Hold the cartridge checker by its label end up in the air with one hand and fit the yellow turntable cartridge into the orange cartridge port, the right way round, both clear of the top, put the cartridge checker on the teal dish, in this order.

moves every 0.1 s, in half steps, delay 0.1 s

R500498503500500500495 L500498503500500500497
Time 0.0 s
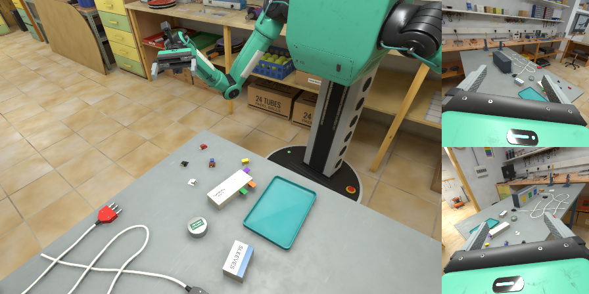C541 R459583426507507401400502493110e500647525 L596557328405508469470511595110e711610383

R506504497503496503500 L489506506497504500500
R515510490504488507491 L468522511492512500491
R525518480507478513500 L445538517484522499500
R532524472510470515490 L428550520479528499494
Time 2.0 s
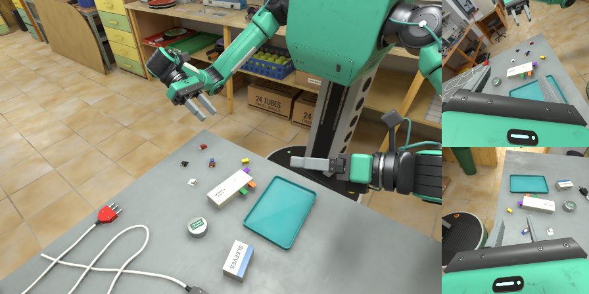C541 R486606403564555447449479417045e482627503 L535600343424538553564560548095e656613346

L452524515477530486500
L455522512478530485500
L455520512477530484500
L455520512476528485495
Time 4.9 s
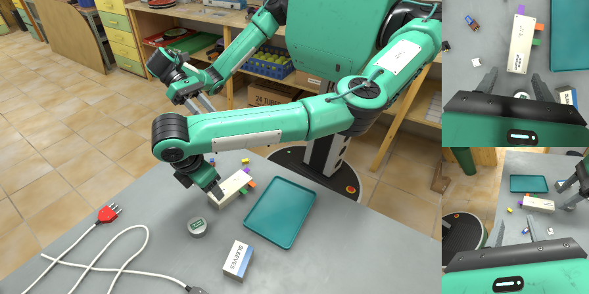C541 R485606403564555447449479417045e482627503 L487627350524595522568500426068e565574360

hold
L504498501
hold
R503498500 L506504503
L514522505
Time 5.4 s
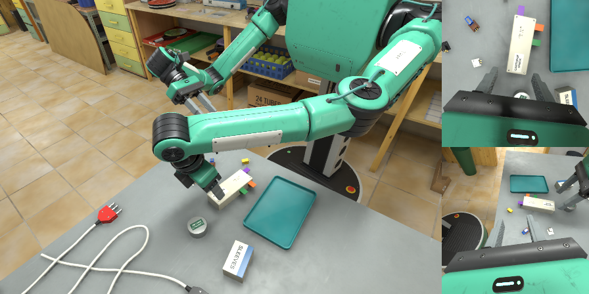C541 R485606403564555447449479417045e482627503 L487627350524595522568500426068e565574360

L523542508500498500500
L523548508
L519546510
L516542512
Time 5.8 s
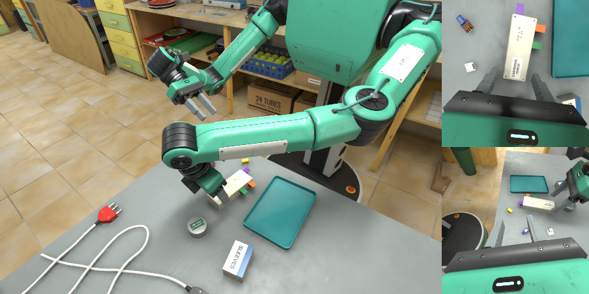C541 R486606403564555447449479417045e482627503 L491635351524595522568500427068e570580357

L513538512
L507522507
hold
hold
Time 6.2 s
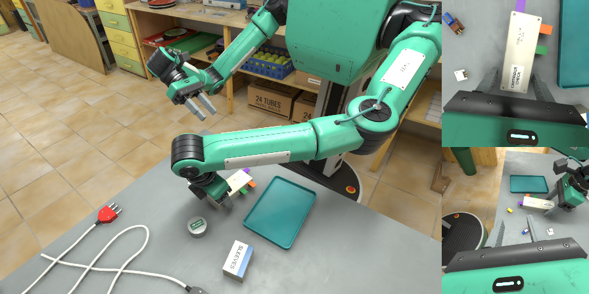C541 R486606403564555447449479417045e482627503 L493642353524595522568500427068e571583356

L503498503501500499460
L503498503501500499460
L501498501500500500460
L503498500
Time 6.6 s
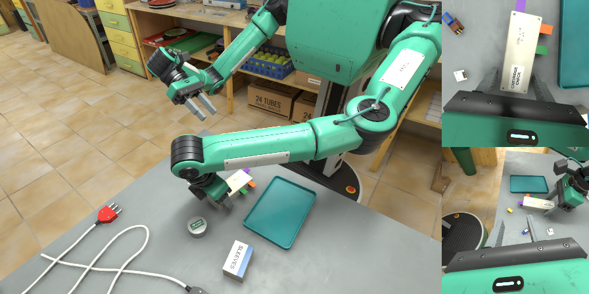C541 R486606403564555447449479417045e482627503 L493642353525594523568500427068e571583357

L503498500500500500460
L504498501500500500460
L503498503500500500490
L501498501500500500490
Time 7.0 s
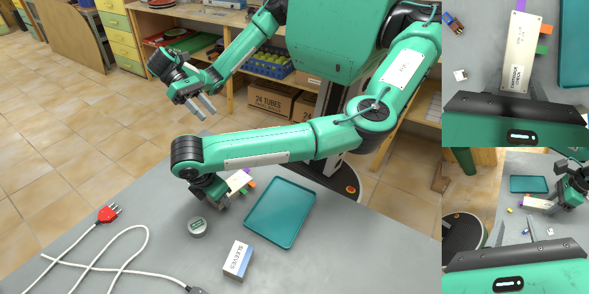C541 R486606403564555447449479417045e482627503 L493642353524594522568500427049e571583356

L501498501500500500490
hold
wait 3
L503484500
L503466500
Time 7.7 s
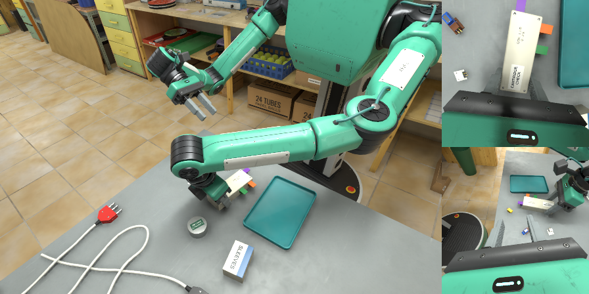C541 R486606403564555447449479417045e482627503 L493642353525594523568500427049e571583356

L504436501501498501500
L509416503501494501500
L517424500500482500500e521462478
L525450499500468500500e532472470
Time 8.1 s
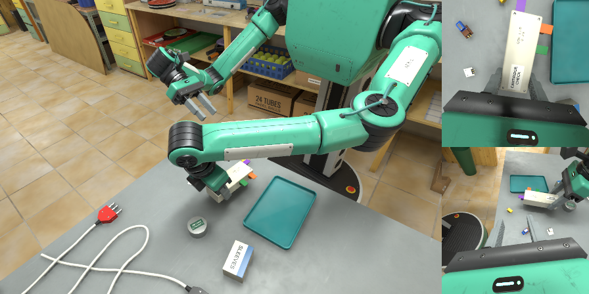C541 R486606403564555447449479417045e482627503 L493629353523594523571500429049e574576353

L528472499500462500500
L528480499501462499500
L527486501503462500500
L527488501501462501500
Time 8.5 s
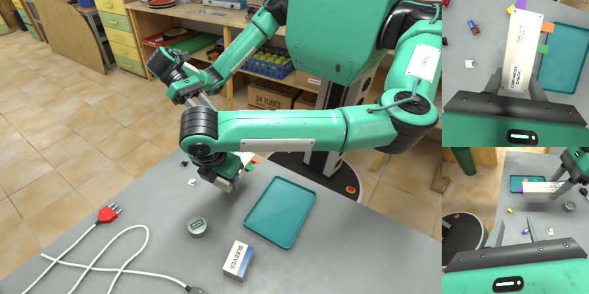C541 R486606403564555447449479417045e482627503 L498623352516594528587500451049e583575346

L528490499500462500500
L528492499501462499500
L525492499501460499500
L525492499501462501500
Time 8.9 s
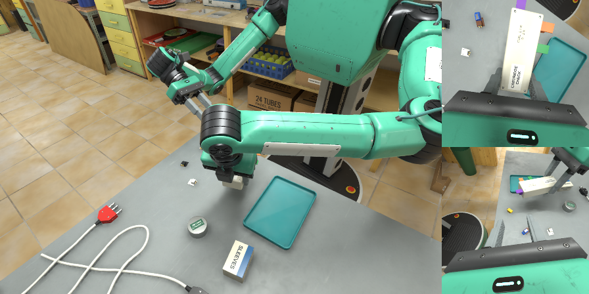C541 R486606403564555447449479417045e482627503 L504622352508594532597500477049e593577341

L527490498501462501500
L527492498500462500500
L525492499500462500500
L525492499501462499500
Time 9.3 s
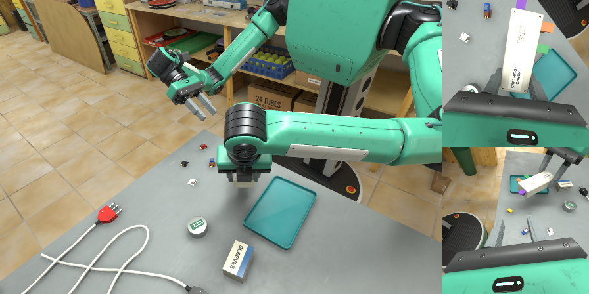C541 R486606403564555447449479417045e482627503 L509620352498595533600500505049e603578337

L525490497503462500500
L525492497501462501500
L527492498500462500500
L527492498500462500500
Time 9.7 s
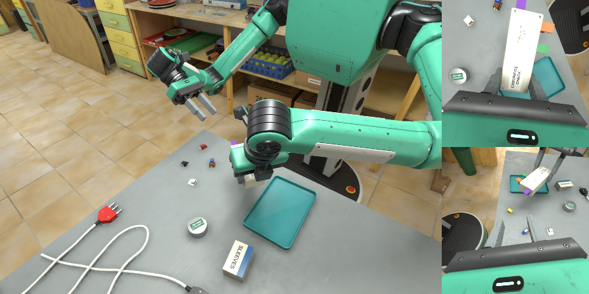C541 R486606403564555447449479417045e482627503 L514619351489594531595500533049e613579334

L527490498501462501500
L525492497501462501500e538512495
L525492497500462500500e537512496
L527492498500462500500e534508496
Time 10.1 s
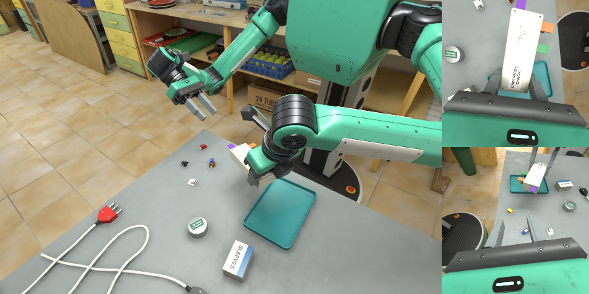C541 R486606403564555447449479417045e482627503 L519618350481594527582500558049e622581332

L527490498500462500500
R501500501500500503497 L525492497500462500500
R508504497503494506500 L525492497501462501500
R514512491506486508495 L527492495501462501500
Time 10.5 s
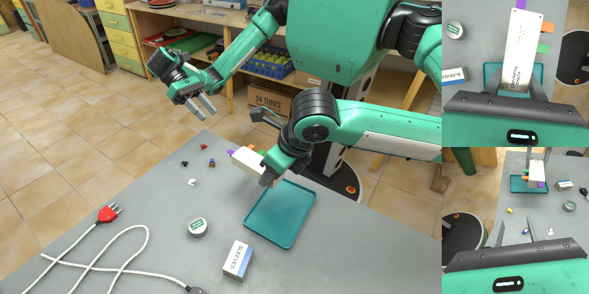C541 R486606403564556447449479417042e481627502 L524616349474594520563500578049e630580332

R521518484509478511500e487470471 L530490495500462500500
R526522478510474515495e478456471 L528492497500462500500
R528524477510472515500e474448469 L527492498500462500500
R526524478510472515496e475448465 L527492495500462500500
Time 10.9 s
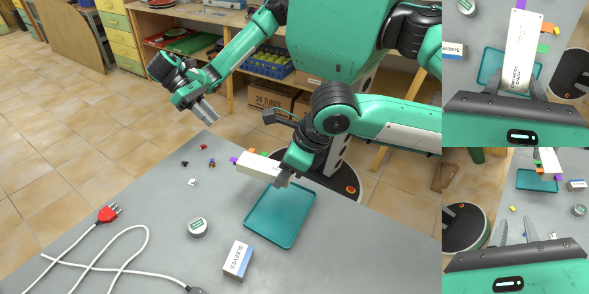C541 R490610399566565462465481408032e477619497 L530615347469594513538500592049e638579331

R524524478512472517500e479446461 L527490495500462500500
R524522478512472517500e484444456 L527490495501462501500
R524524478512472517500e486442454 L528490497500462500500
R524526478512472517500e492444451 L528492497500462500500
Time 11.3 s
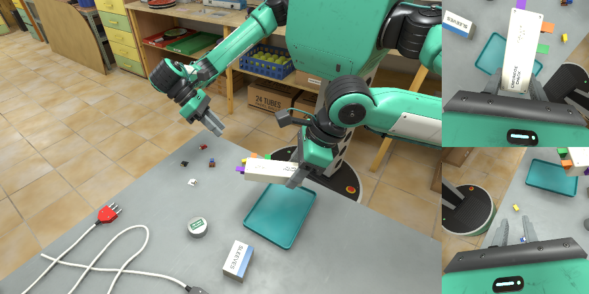C541 R495616394564575481487486402028e474608488 L536614346467594504511500599049e644578331

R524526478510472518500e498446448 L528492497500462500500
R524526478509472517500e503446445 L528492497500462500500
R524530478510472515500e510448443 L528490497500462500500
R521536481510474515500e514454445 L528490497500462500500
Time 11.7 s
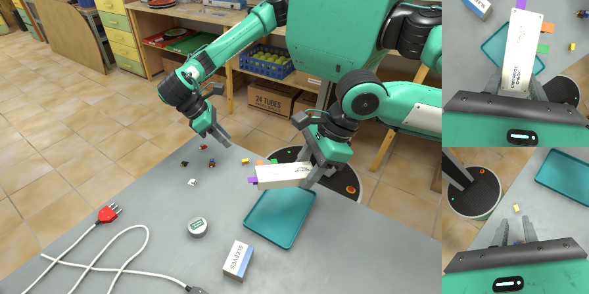C541 R500622389557582500509494401028e474597478 L541613345467594495484500599049e649577332

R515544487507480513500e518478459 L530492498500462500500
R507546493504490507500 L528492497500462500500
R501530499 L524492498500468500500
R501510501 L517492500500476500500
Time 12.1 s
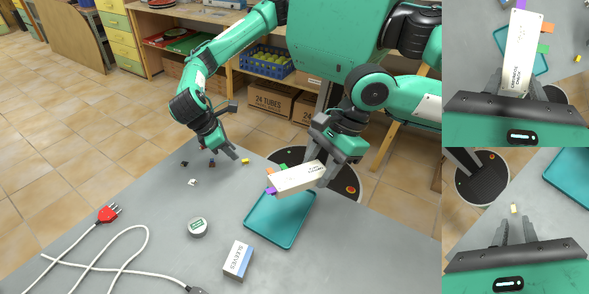C541 R503631386550586511521501402028e477595472 L547611343470594486457499590049e653576332

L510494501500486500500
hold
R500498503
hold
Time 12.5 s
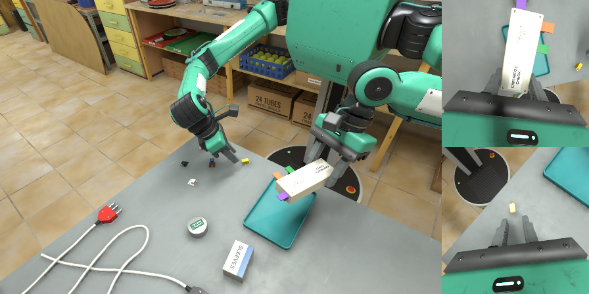C541 R503632386550586511521500402028e477595472 L549611343472595484450500586049e653575332

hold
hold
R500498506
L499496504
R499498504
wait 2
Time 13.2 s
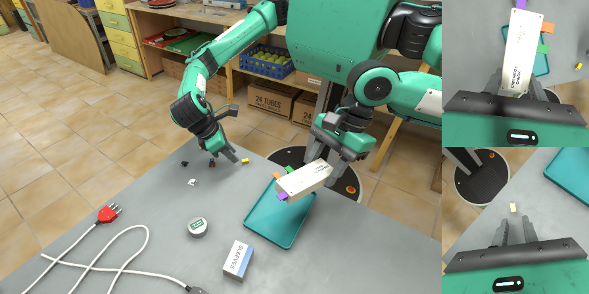C541 R502632386550586511521500402028e476595473 L549611343472595484450500586049e653575332

hold
R514514508500498500500
R527532515499496499500
R530540515
R524534509
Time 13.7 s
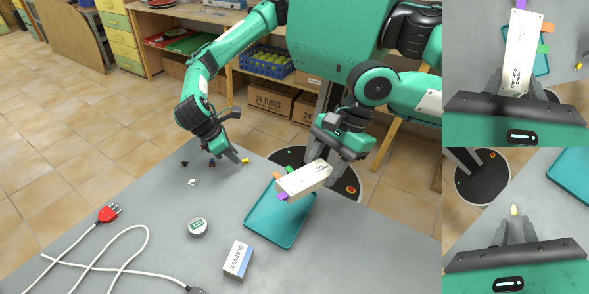C541 R506636387550586511522500403028e477599474 L549611343472595484450499586049e653575332

R514520505
hold
R500500503
R500500503500500500472
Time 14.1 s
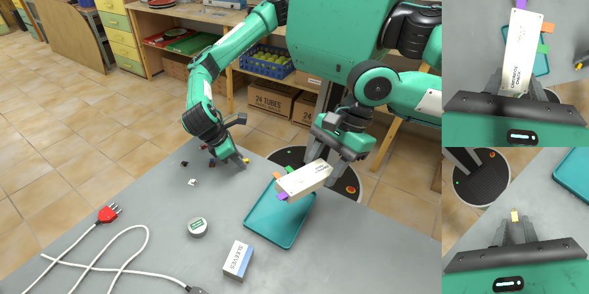C541 R508640388550586511522500403028e477600475 L549611343472595484450499586049e653575332

hold
hold
hold
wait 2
R500484503
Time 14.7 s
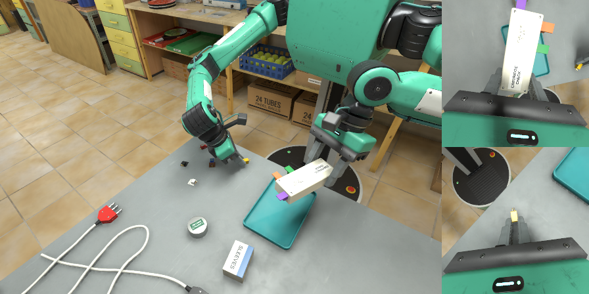C541 R508640388550586512522500403011e478600475 L549611343472595484450499586049e653575332

R500464503499502501500
R501436499499508501500
R504420493500514500500
R505428483500524500500
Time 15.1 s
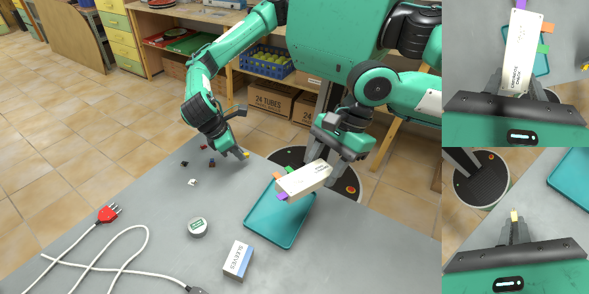C541 R509629387550586508517500401011e476596474 L549611343472595484450499586049e653575332

R509448476500532500500
R511466471500536500500
R509472470499538499500
R509474470499538499500
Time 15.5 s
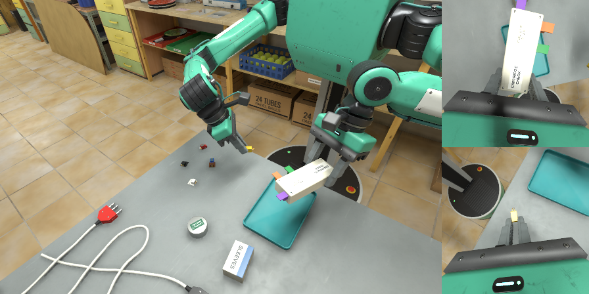C541 R511621381551586496492500400011e475593474 L549611343472595484450499586049e653575332

R508476472500538500500
R508478472500538500500
R509478470500538500500
R509478470497538500500
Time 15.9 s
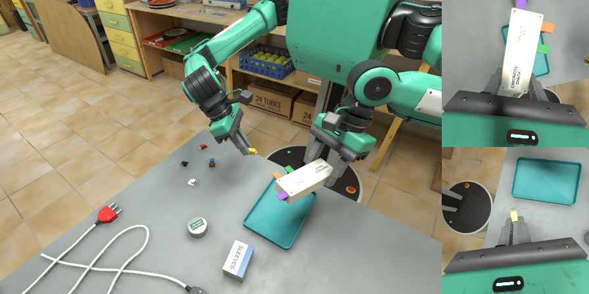C541 R512617374548586483465501406011e475592473 L549611343472595484450500586049e653575332

R508476472497538500500
R507478473500538500500
R505478472500538500500
R506478470500538500500
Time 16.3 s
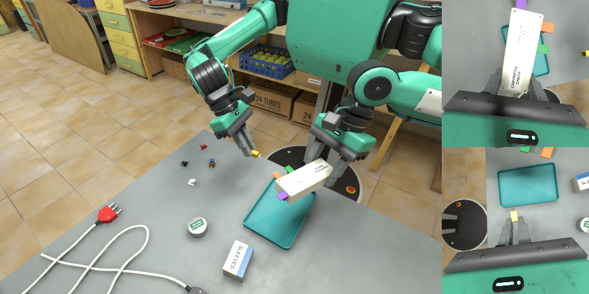C541 R513612367541586470441500419011e475591472 L549611343472595484450500586049e653575332

R508478472499538501500
R509478470499538501500
R509478467499538501500
R513480463500534500500e521492470
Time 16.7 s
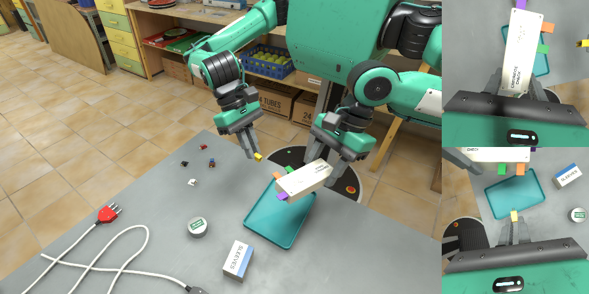C541 R515608360531586460421500438011e476588469 L549611343472595484450500586049e653575332

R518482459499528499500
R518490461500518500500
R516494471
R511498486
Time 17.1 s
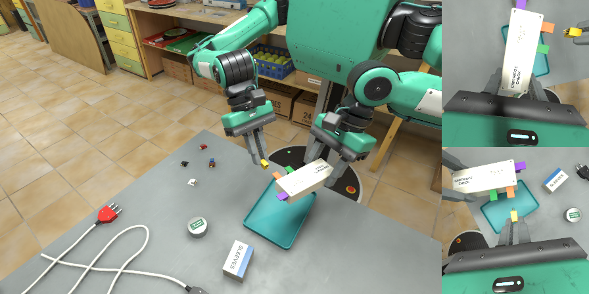C541 R519606352525587457413500450011e481586462 L549611343472595484450499586049e653575332

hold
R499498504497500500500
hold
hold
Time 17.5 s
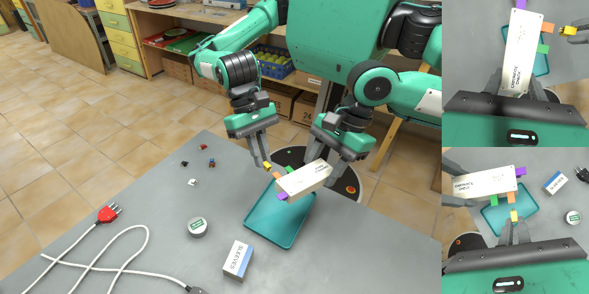C541 R519606352525586456413499450011e481586462 L549611343472595484450500586049e653575332

R506504497
R510508493497502500500
R511508488
R510502487
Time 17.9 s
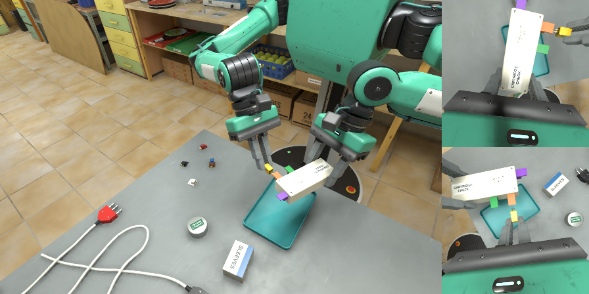C541 R520608350525586455413499451011e483587461 L549611343472595484450499586049e653575332

R508498489
R507496493
hold
hold
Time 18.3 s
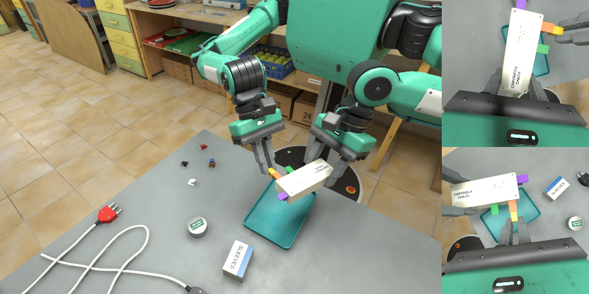C541 R522608347525586455413499451011e484586459 L549611343472595484450499586049e653575332

hold
R501498501497500497500 L499496504
R503498497494500497500 L499496504499502501500
R504498496 L499496507499504501500
R507498493497498500500 L497496509500506503500
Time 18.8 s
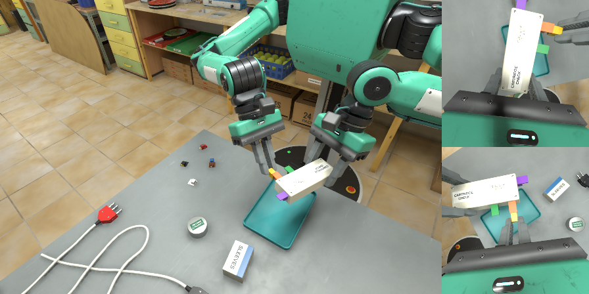C541 R522608347525584453413499451011e484587459 L549611343472595484450500586049e653575332

R508498491 L497496511501508501500
R510498490499498499500 L496496513501510501500
R508496491 L493496516500512503500
R508496491
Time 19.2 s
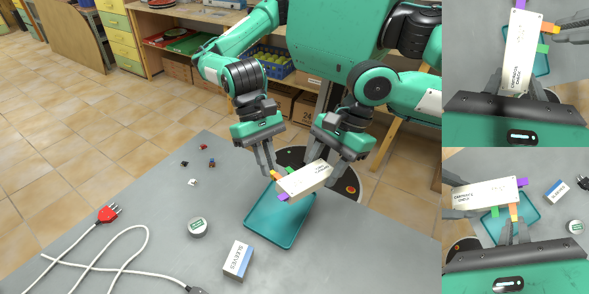C541 R522608345526584453413499450011e485586458 L549611343472595484449500586050e652575332

R508498494496498499500 L495496514501512501500
R507498496 L496496513501512501500
R504498501499498499500 L496498510501508501500
R502498504500500500500 L499496507500504503500
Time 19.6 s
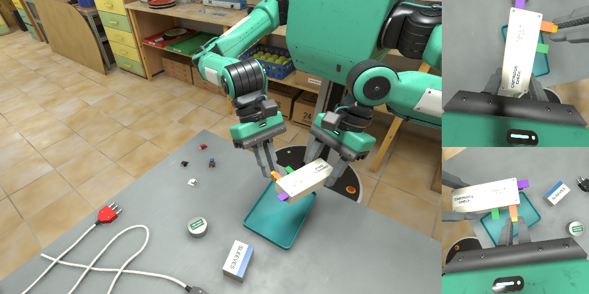C541 R522608345527584453414499449011e485586458 L549611343472595483450500586049e652575332

L500496506
R503498503 L500496503499502501500
L499496504
hold
hold
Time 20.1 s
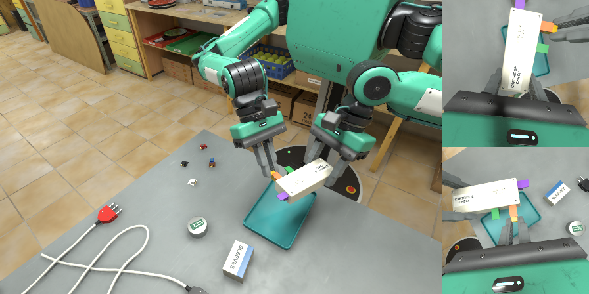C541 R522608345526584453414499450011e485586458 L549611343472594483450500586049e653576332

R502498504 L500496503499500501500
R499498504
L500496503499498501500
hold
R500498503500502500500 L500498503499500501500
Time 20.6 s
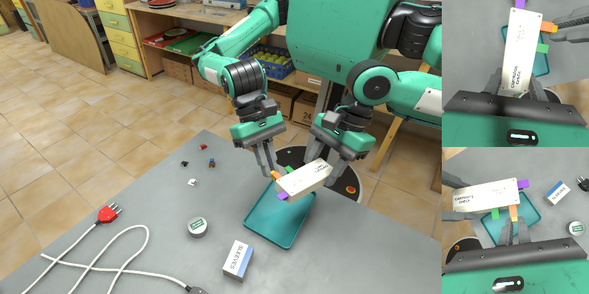C541 R522608345527584453414499449011e485587458 L549611343472594483449500586049e652576332

R500498503500502500515
hold
hold
L500496503
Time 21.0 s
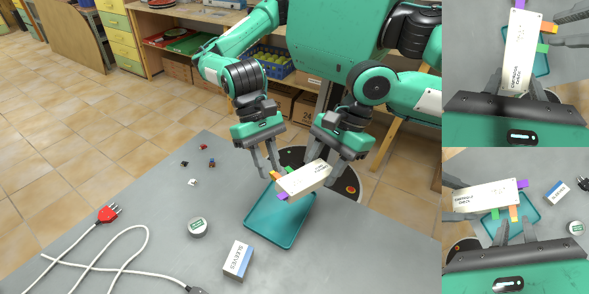C541 R522608345526584453413499450026e485587458 L549611343471594483450500586049e653576332

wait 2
R497490511
R491482521
R479470530
R469462529500500500506 L499498504
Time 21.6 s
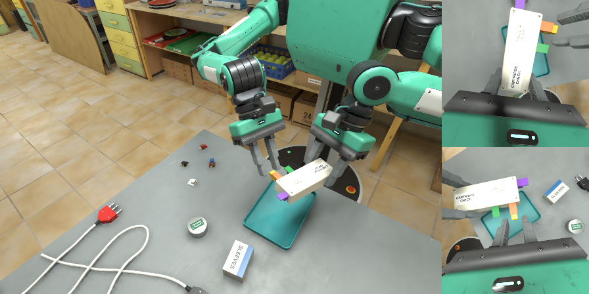C541 R521606348526584453413499450026e482586460 L549611343471594483450500586049e653576332

R451450514 L495504509500492500500
R436444494500500500511 L489512512500482500500
R428438483 L482520516500472500500
R429440482500498500505 L476524519500466500500
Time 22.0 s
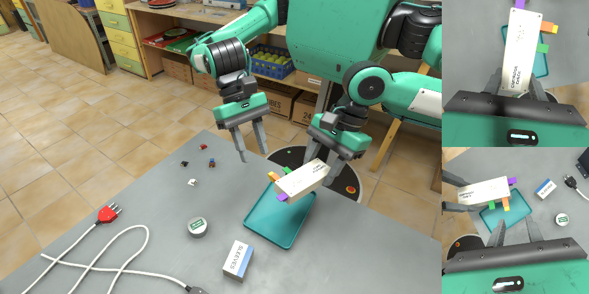C541 R510596349526584452413499450040e480578461 L547613345473594481442500582049e648577332

R437446484 L476526522500464500500
R452458490 L478526523499464501500
R474476498 L478530523499464501500
R490490502 L476534522500464500500
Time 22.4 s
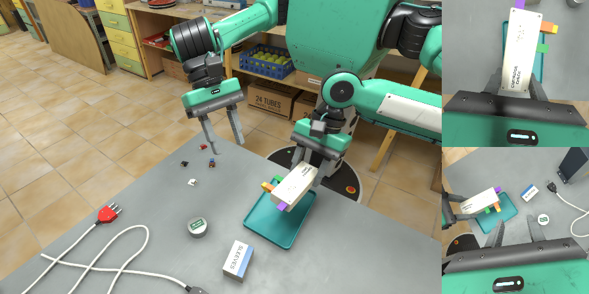C541 R498586345527584453414499449045e481571459 L542619349479594474423500564049e638582332

R499496501 L478546520500468500500
L482556519500474500500e459526508
L489554512500484500500
L496544504
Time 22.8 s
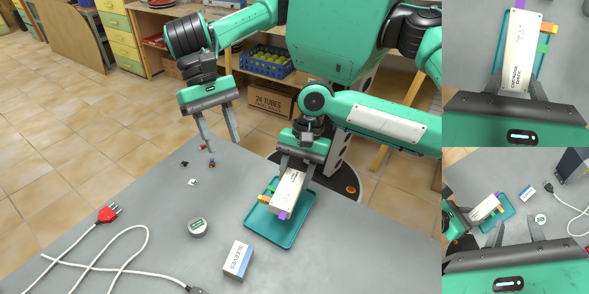C541 R497586345527584453414499449045e481571459 L538630352486595471411501546049e630587333

L502526504
hold
hold
hold
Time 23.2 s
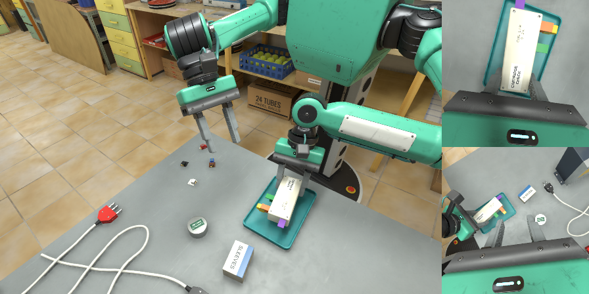C541 R497585345526584453414499450045e481571459 L538635352486595471411500545049e630589333

L497510500497498500500
L499522499
L500524500499498499500
L500516500
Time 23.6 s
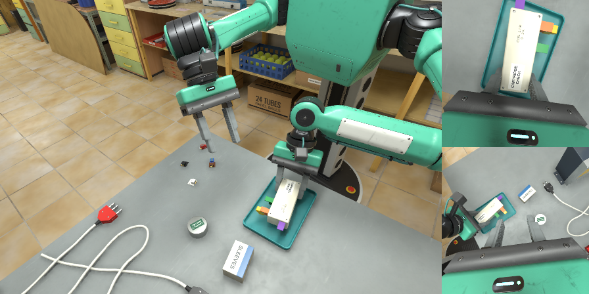C541 R497586345526584453414499450045e481571459 L538639352487594470410501544049e630591334

L499512501
L499512504
hold
L500502503500500500510
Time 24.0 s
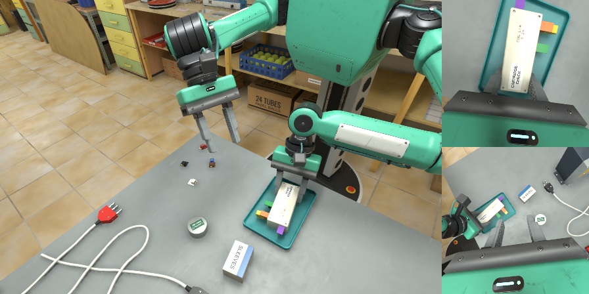C541 R497585345526584453414499450045e481571459 L537641352487594470410501544049e630592334

L501502501
hold
hold
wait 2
L503488503
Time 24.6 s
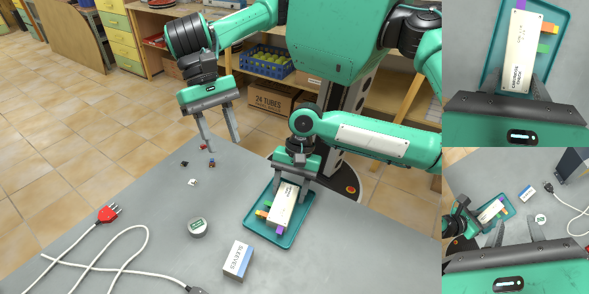C541 R497586345526584453414499450045e481571459 L537641352486594470410501544059e630592334

L502474504
L502456507
L504440510500500500506
L507424513
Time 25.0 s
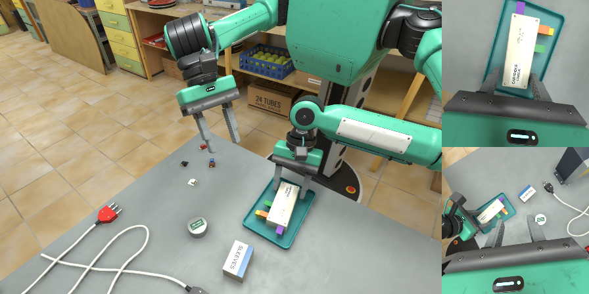C541 R497586345526584453414499449045e481571459 L538633353487594470410501544065e630589334

L507416515500500500509
L507410518
L506410520499500499505e481448490
L507422518e484434490
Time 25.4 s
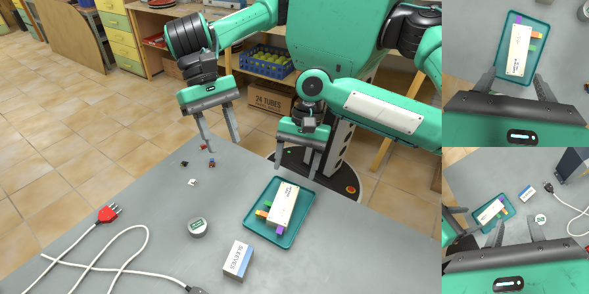C541 R497586345526584453414499450045e481571459 L539615356486594470410501544079e627581332

L506440514e490438493
L506466508e498464496
L502486504
hold
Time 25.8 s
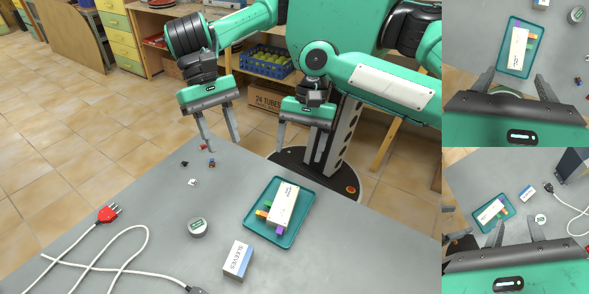C541 R497586345526584453414499450045e481571459 L540607357487594470410501544079e626572331

hold
hold
hold
hold
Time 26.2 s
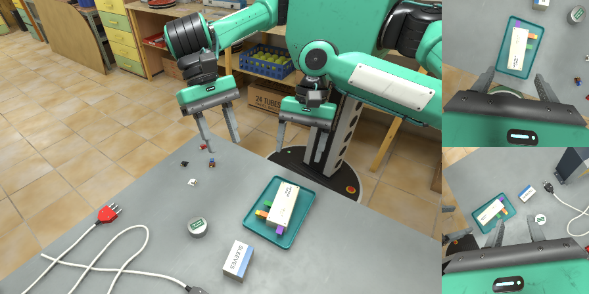C541 R497585345526584453414499450045e481571459 L540607357487594470410502544079e626572331

hold
hold
hold
hold
